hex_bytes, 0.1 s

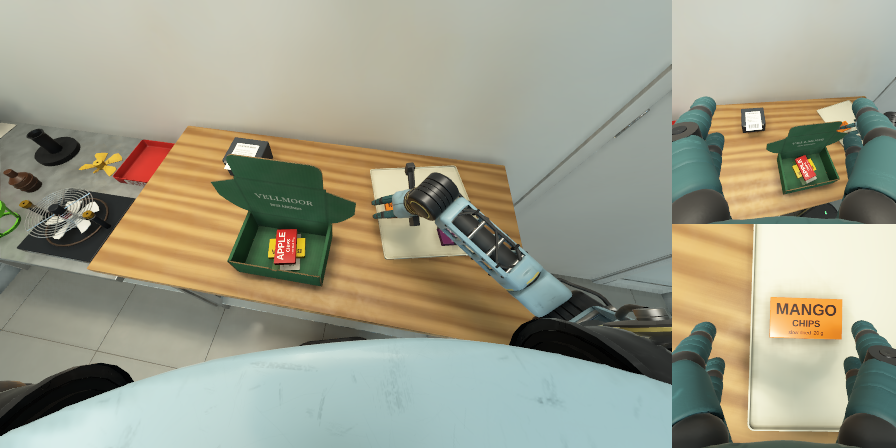R 175 562 372, -2 88 48, 99 -3 9, 112, tips 19 -66 131, 19 66 131, -19 66 131, -19 -66 131. L -348 86 218, 40 39 83, 92 -13 -38, 112, tips 19 66 131, 19 -66 131, -19 -66 131, -19 66 131. Base. Head -5 60. Camera 648, 0 87 49, 100 0 0

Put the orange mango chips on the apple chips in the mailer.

82D83588D8137FB822000800800800800800800800800800800800800800800800800800800000800800800800800800800800800800800800800800800800800
